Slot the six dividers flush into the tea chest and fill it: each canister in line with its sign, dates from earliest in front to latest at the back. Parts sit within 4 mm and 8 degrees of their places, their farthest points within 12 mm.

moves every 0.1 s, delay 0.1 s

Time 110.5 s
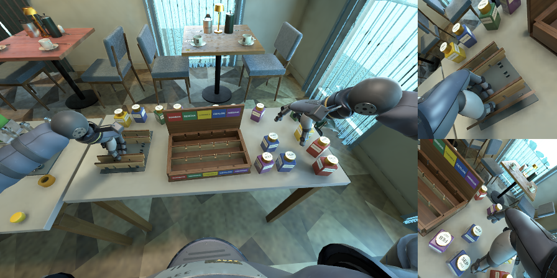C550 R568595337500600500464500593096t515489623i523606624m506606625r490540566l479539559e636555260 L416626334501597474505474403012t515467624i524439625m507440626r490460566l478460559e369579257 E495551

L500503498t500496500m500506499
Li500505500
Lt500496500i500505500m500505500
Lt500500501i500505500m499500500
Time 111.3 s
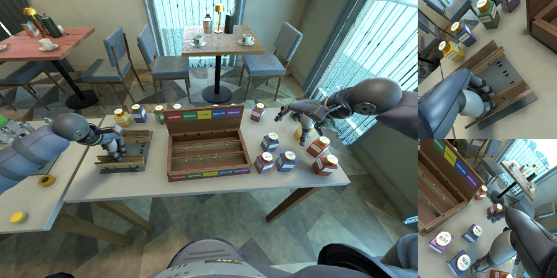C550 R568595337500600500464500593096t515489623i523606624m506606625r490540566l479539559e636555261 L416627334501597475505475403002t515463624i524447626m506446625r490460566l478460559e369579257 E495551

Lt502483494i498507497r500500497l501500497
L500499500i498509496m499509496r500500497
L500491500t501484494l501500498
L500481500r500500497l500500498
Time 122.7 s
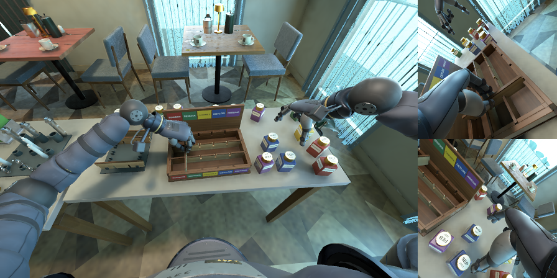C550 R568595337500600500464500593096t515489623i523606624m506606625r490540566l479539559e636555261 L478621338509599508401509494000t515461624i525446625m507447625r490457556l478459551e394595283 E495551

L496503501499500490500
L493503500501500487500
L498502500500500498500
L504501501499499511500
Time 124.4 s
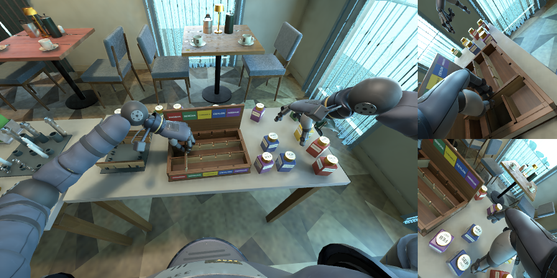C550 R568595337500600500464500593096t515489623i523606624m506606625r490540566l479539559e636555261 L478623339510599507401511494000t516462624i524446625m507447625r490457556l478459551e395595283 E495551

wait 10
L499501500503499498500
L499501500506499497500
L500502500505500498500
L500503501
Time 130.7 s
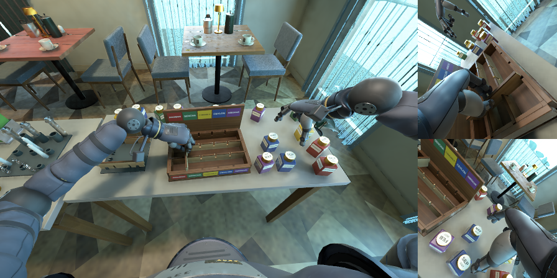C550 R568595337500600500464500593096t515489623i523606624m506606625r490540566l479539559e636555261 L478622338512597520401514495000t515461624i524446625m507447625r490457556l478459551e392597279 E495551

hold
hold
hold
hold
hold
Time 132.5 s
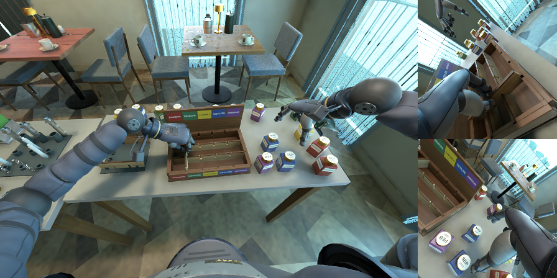C550 R568595337500600500464500593096t515489623i523606624m506605625r490540566l479539559e636555261 L478622338512597521401513495000t515461624i524446625m507447625r490457556l478459551e391597279 E495551

L500496497506501501500
hold
hold
hold
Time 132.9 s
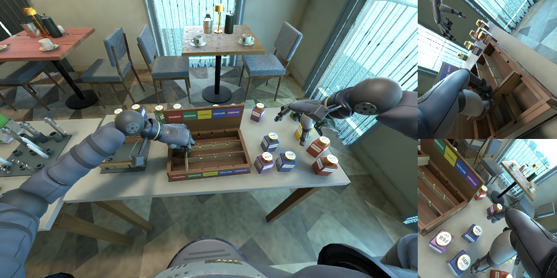C550 R568595337500600500464500593096t515489623i523606624m506606625r490540566l479539559e636555261 L478621338511596527401512497000t516461624i524445626m507447625r490457556l478459551e391597278 E495551

hold
hold
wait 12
L500502500500501501500
L499504500500502500500
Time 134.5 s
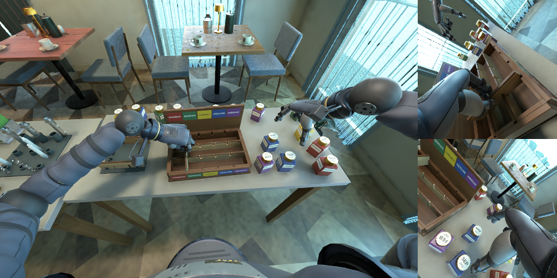C550 R568595337500600500464500593096t515489623i523606624m506606625r490540566l479539559e636555261 L478621338511596527401512497000t516461624i524445626m507447625r490457556l478459551e391596278 E495551

L496503499500501494500
L494503499501500489500
L498503500500500498500e496499497
L504502500499500510500t501486495i499507497
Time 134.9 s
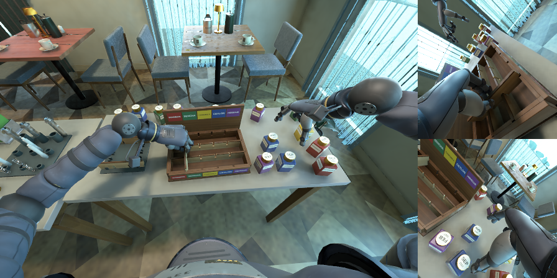C550 R568595337500600500464500593096t515489623i523606624m506606625r490540566l479539559e636555261 L477622338520594527402521499000t516461624i524445626m507447625r490457556l478459551e389597275 E495551

L509503501498500517500
L509503501498500516500
L503503500499500504500
L497504499501500491500i499504499m499508495
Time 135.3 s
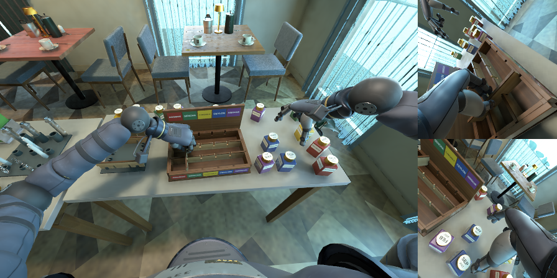C550 R568595337500600500464500593096t515489623i523606624m506606625r490540566l479539559e636555261 L479622338500597526400501499000t516463624i524447625m506449624r490457556l478459551e393594282 E495551

L495504499501500491500
L497505500500500496500
L499505501i498507498m499511494
hold
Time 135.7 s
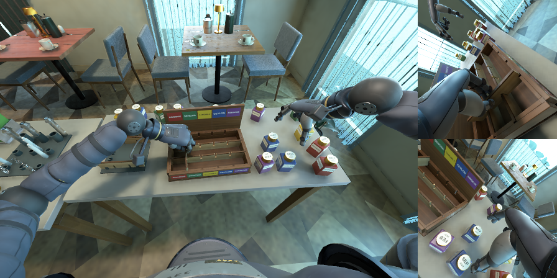C550 R568595337500600500464500593096t515489623i523606624m506606625r490540566l479539559e636555261 L479622338510596527401511499000t515461624i525445626m506447625r490457556l478459551e391595279 E495551

hold
hold
hold
hold
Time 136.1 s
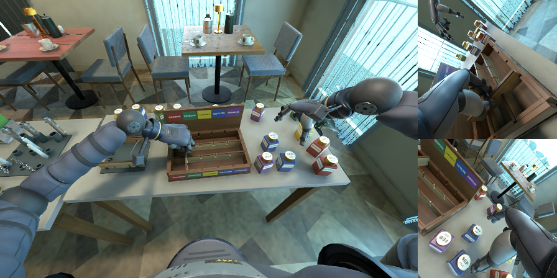C550 R568595337500600500464500593096t515489623i523606624m506605625r490540566l479539559e636555261 L478622338510596527401511499000t516461624i524446626m507447625r490457556l478459551e391596279 E495551

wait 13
L499502500501501498500
L499499500502502496500
L499499500502501496500
hold
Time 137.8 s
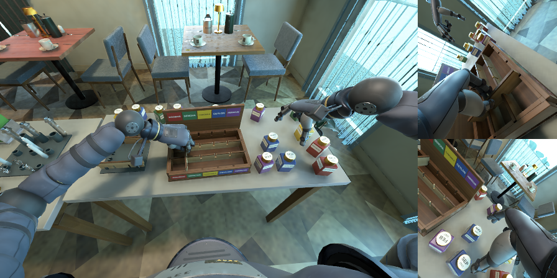C550 R568595337500600500464500593096t515489623i523606624m506605625r490540566l479539559e636555261 L478621338514595528401514501000t516462624i524445626m507447625r490457556l478459551e390596277 E495551

L500499499
hold
hold
hold
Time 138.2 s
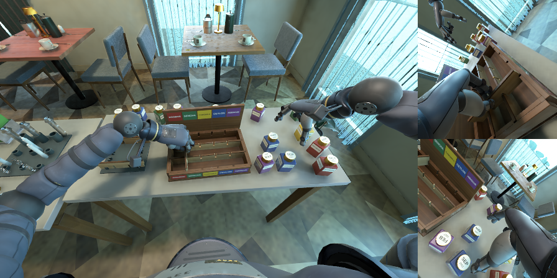C550 R568595337500600500464500593096t515489623i523606624m506605625r490540566l479539559e636555261 L478621338515595529401515501000t516462624i524445626m507447625r490457556l478459551e389596277 E495551

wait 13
L500502500500501499500
L499503500501502496500
L496503499502501490500
L494503499502500487500
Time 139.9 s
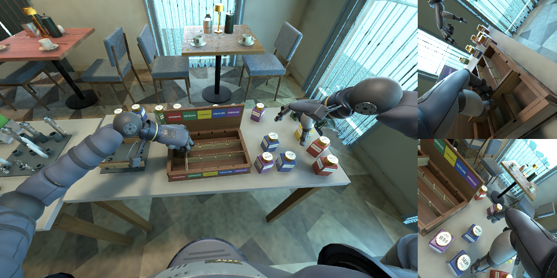C550 R568595337500600500464500593096t515489623i523606624m506605625r490540566l479539559e636555261 L478622338518594529402518502000t516462624i524445626m507447625r490457556l478459551e389597276 E495551

L498503500500500498500
L505502500498500511500
L509502501498500517500t501487495i498508496m498511494
L509503501498500516500
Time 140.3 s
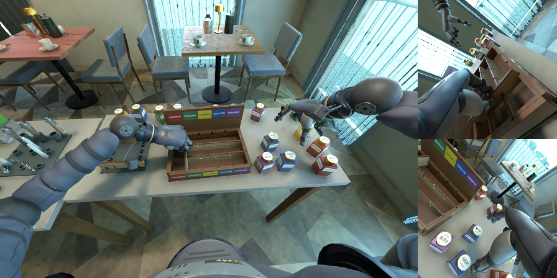C550 R568595337500600500464500593096t515489623i523606624m506605625r490540566l479539559e636555261 L478622338517594529402517502000t516462624i524445626m507447625r490457556l478459551e390596278 E495551

L503503499499500504500t501485495i498506498m498508496
L497504499501500491500
L496505500501500490500
L498505501
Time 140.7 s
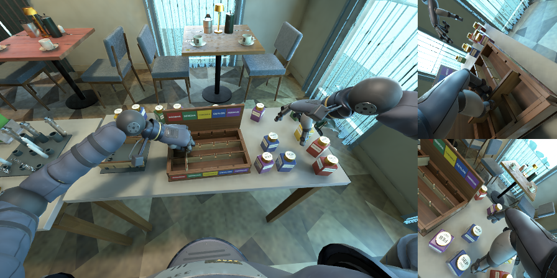C550 R568595337500600500464500593096t515489623i523606624m506606625r490540566l479539559e636555261 L478622338516594529401516502000t515462624i524446626m506448625r490457556l478459551e389597276 E495551

Li499508497m500508496
hold
L500505501
hold
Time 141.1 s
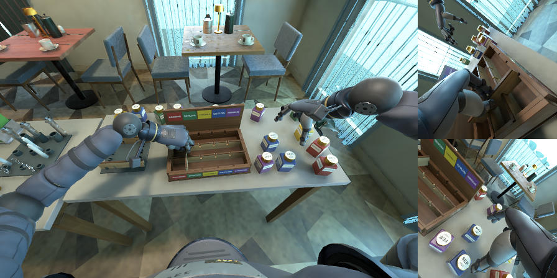C550 R568595337500600500464500593096t515489623i523606624m506606625r490540566l479539559e636555261 L478622338518594529402518502000t516462624i525446626m507447625r490457556l478459551e389597276 E495551

Li498507497m498509495
R500500501
hold
Lm500508496
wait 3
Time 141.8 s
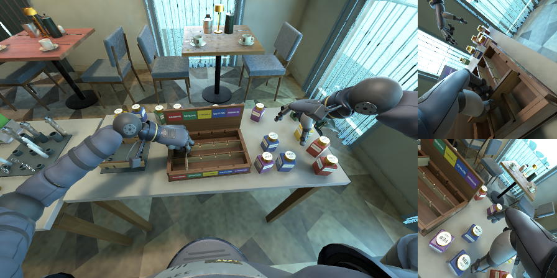C550 R568595337500600500464500593096t515489623i523606624m506606625r490540566l479539559e636555261 L478622338518594529402518502000t516462624i525446625m506447625r490457556l478459551e389597276 E495551

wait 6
L500502500501501500500
L500499500502502499500
L500499500
hold
hold
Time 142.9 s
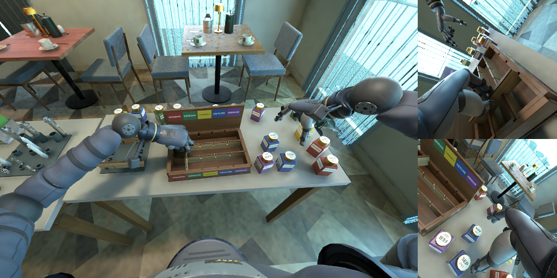C550 R568595337500600500464500593096t515489623i523606624m506605625r490540566l479539559e636555260 L478621338519593530402518504000t516462624i525446626m506447625r490457556l478459551e389597275 E495551

hold
hold
hold
hold
hold
hold
hold
hold
hold
hold
hold
hold
Lt500486495
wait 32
L501499500
hold
L501500500t499486495i497508497m500508495
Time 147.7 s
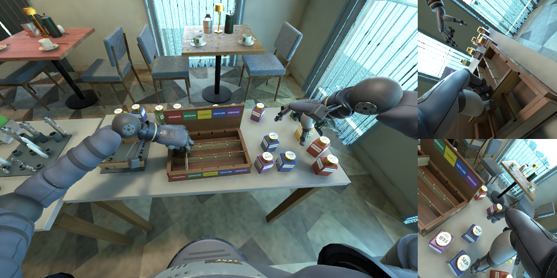C550 R568595337500600500464500593096t515489623i523606624m506605625r490540566l479539559e636555261 L478621338519593530402519504000t516462624i525446626m506447625r490457556l478459551e389597275 E495551

L501501500499500500500
L501502501498500500500
L501502501498500499500
L500501501
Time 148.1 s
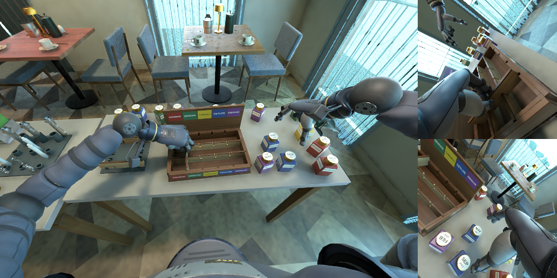C550 R568595337500600500464500593096t515489623i523606624m506606625r490540566l479539559e636555261 L479622338519594528402519503000t515462624i523446625m507448625r490457556l478459551e389597276 E495551

L499501501499501500500
hold
L499501500500501500500
hold
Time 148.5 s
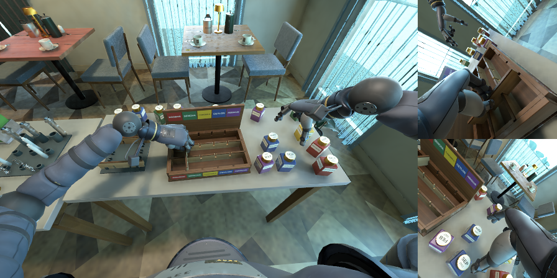C550 R568595337500600500464500593096t515489623i523606624m506605625r490540566l479539559e636555261 L478622338520594527402519504000t515462624i524445626m507447625r490457556l478459551e389597276 E495551

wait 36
L500499500
L500498500500502501500
L500498500500505500500
L500498500500508500500
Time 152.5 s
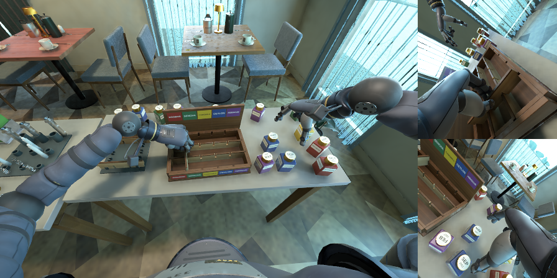C550 R568595337500600500464500593096t515489623i523606624m506606625r490540566l479539559e636555261 L478621338519594527402518506000t515462624i524445626m507447625r490457556l478459551e389596276 E495551

L500499500500507500500
hold
Li498510496
hold
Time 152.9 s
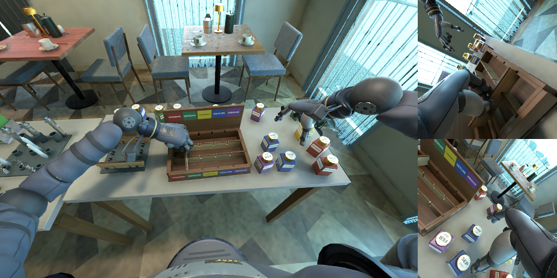C550 R568595337500600500464500593096t515489623i523606624m506605625r490540566l479539559e636555261 L478621338521594525403519513001t516462624i524445626m507448625r490457556l478459551e390596278 E495551

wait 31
Lt498486495m499507497
hold
hold
hold
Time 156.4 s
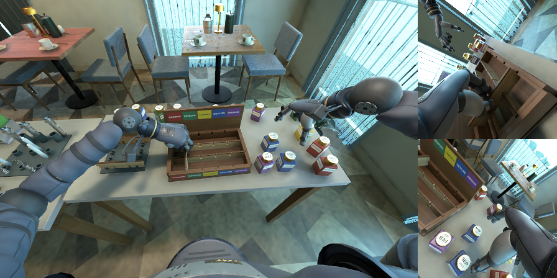C550 R568595337500600500464500593096t515489623i523606624m506606625r490540566l479539559e636555261 L478621338521594525403519513001t515462624i523445626m506448625r490457556l478459551e390596278 E495551

Lt498489496i499508497m499506497
L501500500500499500500t499496499i500503499m500502499
L501500500497497503500t500501500i500499500m500499500
L502499499493494506500t500502500i499498500m500498500
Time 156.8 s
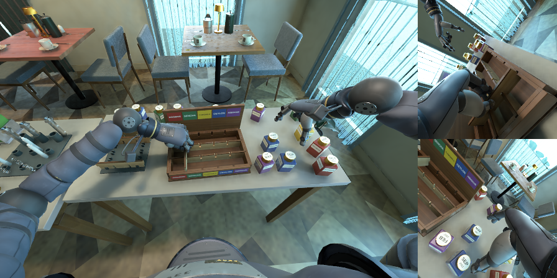C550 R568595337500600500464500593096t515489623i523606624m506606625r490540566l479539559e636555261 L478621338521595525402518512002t515463624i524445626m506447625r490457556l478459551e391596278 E495551

L503497495490493507500t500503500i500497500m500497500
L503497487489492507500t500503500i500496500m500496500
L504497478489492507500t500505500i500494500m500492500r500500503l500501503
L505499472489492507500t500503500r500502506
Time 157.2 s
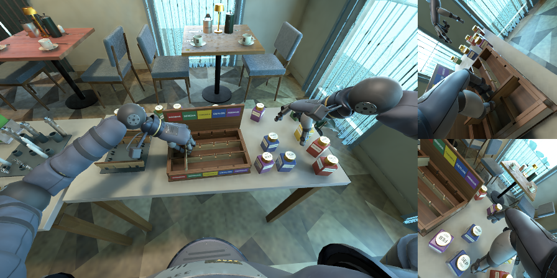C550 R568595337500600500464500593096t515489623i523606624m506605625r490540566l479539559e636555260 L479620333508599512400509499010t515466624i524441626m506443625r490457556l478459551e392593282 E495551

L504500475491493506500r500501504l501503504
L503501482493495504500r500502505l501501504
L501502491r500501504l501501504
Lr500502503
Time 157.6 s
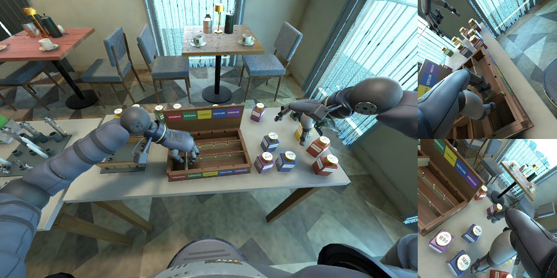C550 R568595337500600500464500593096t515489623i523606624m506606625r490540566l479539559e636555261 L480621324500600501401500490017t515469624i523437626m506438625r490459562l479461556e392593282 E495551

Lr500500502l500500502
Lt500495500i500505500m500504500r500500502
Li500506500m500505500l500500501
Lt500495500i500506500m500505500
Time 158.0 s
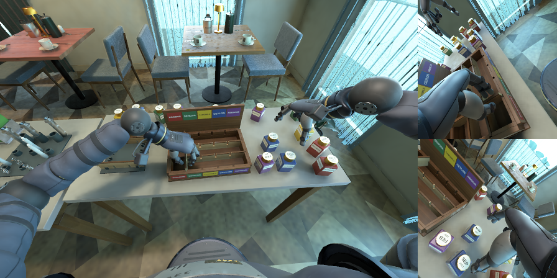C550 R568595337500600500464500593096t515489623i523606624m506606625r490540566l479539559e636555261 L480621323500600501401500490013t515467625i524439626m506440625r490460566l478461559e392593282 E495551

Lt500495500i500507500m500505500
Lt500495500i500506500m500505500
Lt499500500i500506499m500505500
Lt500496498m500501499
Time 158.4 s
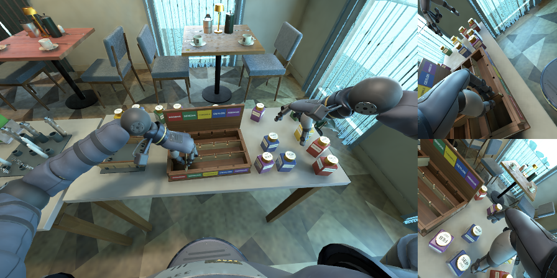C550 R568595337500600500464500593096t515489623i523606624m506606625r490540566l479539559e636555261 L480621323500600501401500490003t515463625i524446627m506445626r490460566l478461559e392593282 E495551

Lt501489496i498506497m500503497r500500498l501500499
Lt502481494i498508497m500505497r500500497l501500497
Lt502480493i498509497m499506497
Li498509496m499506497r500500497l501500497
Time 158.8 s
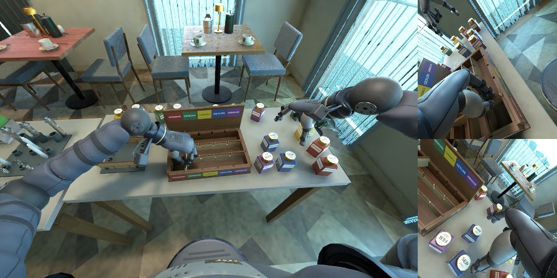C550 R568595337500600500464500593096t515489623i523606624m506605625r490540566l479539559e636555261 L480621323500600501401500490001t515462624i524447626m507446625r490460564l479461558e392593282 E495551

Li497510496r500500497l501499497
Lt502483493
Lr500500497l500500498
Ll500500498
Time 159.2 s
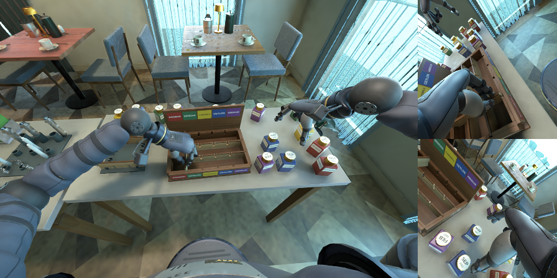C550 R568595337500600500464500593096t515489623i523606624m506606625r490540566l479539559e636555261 L480621323500600501401500490000t515462624i524447626m506446625r490460560l479460554e392593282 E495551

Lr500499497l500500498
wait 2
Lr499499498l500499499
hold
L500500499
L499500499r500498499l500499499
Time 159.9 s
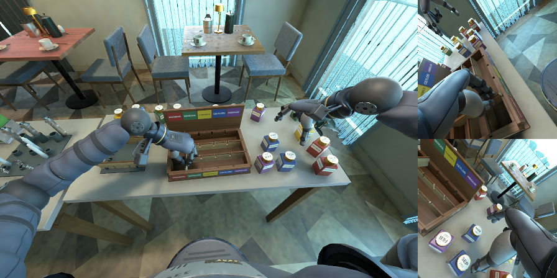C550 R568595337500600500464500593096t515489623i523606624m506606625r490540566l479539559e636555261 L480621323500600501401500490000t515462624i524447626m506446625r490458556l479459551e392593282 E495551

hold
L499500500
L499501500
hold
L499501500
L499502500
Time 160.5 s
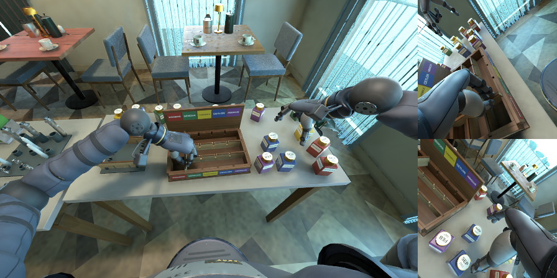C550 R568595337500600500464500593096t515489623i523606624m506605625r490540566l479539559e636555261 L480621323500600501401500490000t515462624i524447626m506446625r490457556l478459551e391593282 E495551

L500503500
L500503500
hold
hold
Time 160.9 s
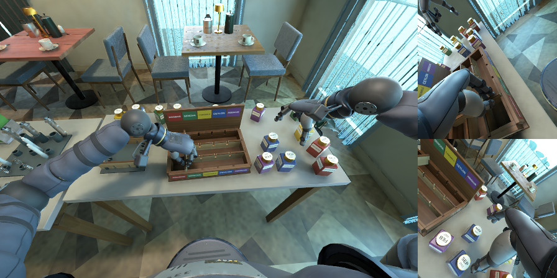C550 R568595337500600500464500593096t515489623i523606624m506606625r490540566l479539559e636555261 L480622323500600501401500490000t515462624i524447626m506446624r490457556l478459551e391593282 E495551

hold
Li497511496m500505498
hold
hold
hold
hold
hold
hold
hold
hold
hold
hold
hold
hold
hold
hold
hold
hold
hold
hold
hold
hold
hold
hold
hold
hold
hold
Li497512495m500504499
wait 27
L500501500497500500500
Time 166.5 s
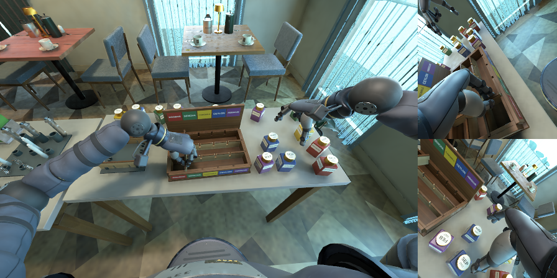C550 R568595337500600500464500593096t515489623i523606624m506606625r490540566l479539559e636555261 L480622323500600501401500490000t515462624i524447626m507446625r490457556l478459551e391593282 E495551

L500500501495500500500
L500500502495500500500
L500501502495500499500m499505498
L500501501495500499500
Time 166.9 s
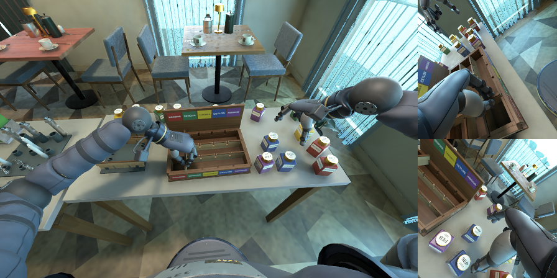C550 R568595337500600500464500593096t515489623i523606624m506606625r490540566l479539559e636555261 L480622323501600494401500490000t515462624i524447626m507446625r490457556l478459551e393593283 E495551

L500501501495500500500
L500501501497500500500
L500501500
hold
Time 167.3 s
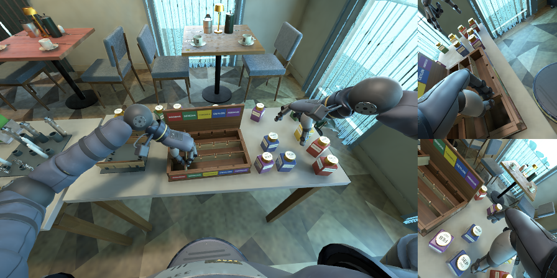C550 R568595337500600500464500593096t515489623i523606624m506606625r490540566l479539559e636555261 L480622324501599489401500489000t515462624i524447626m506446625r490457556l478459551e394593284 E495551

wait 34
L500501499e498497500
L500501498
L499501498
L498501500t503484495
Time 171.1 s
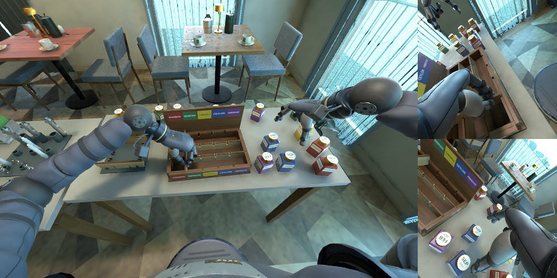C550 R568595337500600500464500593096t515489623i523606624m506606625r490540566l479539559e636555261 L480622323501599489401500489000t515462624i524447626m506446625r490457556l478459551e393593283 E495551

L499501502
L500501502
L501501501
L502501500
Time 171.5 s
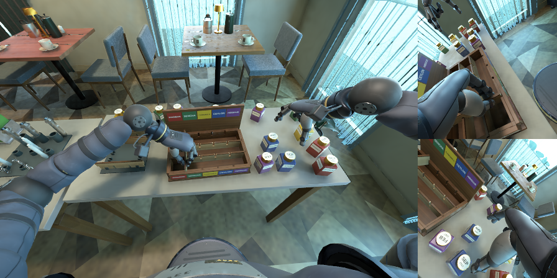C550 R568595337500600500464500593096t515489623i523606624m506606625r490540566l479539559e636555261 L480622324501599489401500489000t516462624i524447626m506446625r490457556l478459551e393593284 E495551

hold
L500502500
hold
hold
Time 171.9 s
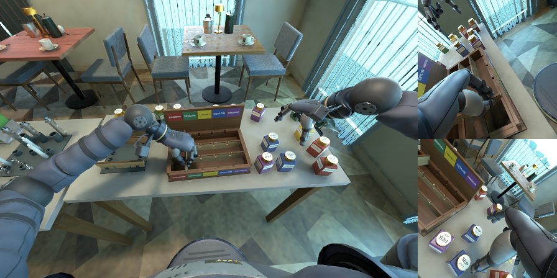C550 R568595337500600500464500593096t515489623i523606624m506606625r490540566l479539559e636555261 L480622323501599489401500489000t516462625i524447626m506446625r490457556l478459551e393593284 E495551

hold
hold
hold
hold
hold
hold
hold
hold
hold
hold
Lt502483493
hold
hold
hold
hold
hold
hold
hold
hold
hold
hold
Lt501484494m500504498
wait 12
L500501500499500500500t503473488i496518492m499509496r500501501l500500501
L500501500498500500500t506460477i493525486m498516491
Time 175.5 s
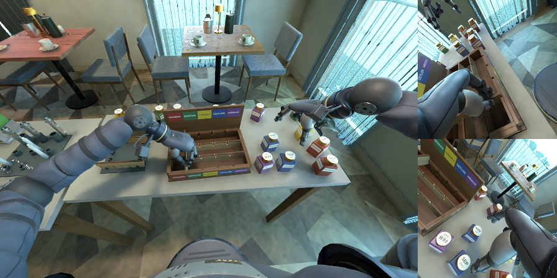C550 R568595337500600500464500593096t515489623i523606624m506606625r490540566l479539559e636555261 L480622323501599489401500489000t515461624i522447626m506446625r490457556l478459551e393593284 E495551

L500502501496500500500t507458475i495527485m498518490
L500502502493500499500t507458474i496527484r500499500
L500502502492500499500i494526485r500499499
L500502502493500499500
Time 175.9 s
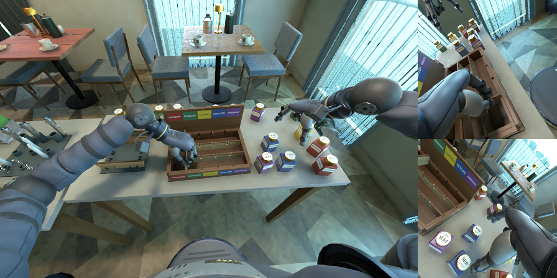C550 R568595337500600500464500593096t515489623i523606624m506606625r490540566l479539559e636555261 L480622324502598481401500489000t515461624i524448626m507447624r490457556l478459551e395593285 E495551

L500503501494501499500i493525486
L500504501495501499500
L500503501496500500500
hold
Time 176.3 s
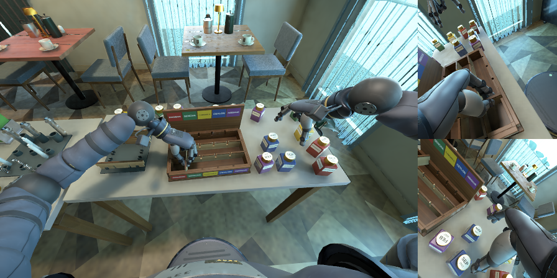C550 R568595337500600500464500593096t515489623i523606624m506605625r490540566l479539559e636555261 L480623324503597475401501490000t516461624i524448626m507447624r490457556l478459551e396593286 E495551

hold
hold
hold
hold
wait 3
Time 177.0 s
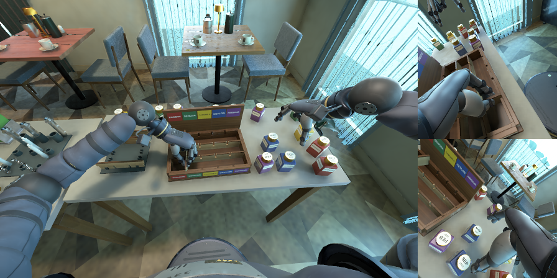C550 R568595337500600500464500593096t515489623i523606624m506606625r490540566l479539559e636555261 L480623324503597474401500489000t516461624i524448626m507447624r490457556l478459551e396593286 E495551

hold
hold
hold
hold
hold
hold
hold
hold
hold
hold
Lm498516491l501500499
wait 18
L500500500t503475489i496515493m499509496
L500498500500500500500t500498500i500501500m500501500
L500497500503500500500t500501500i500499500m500499500
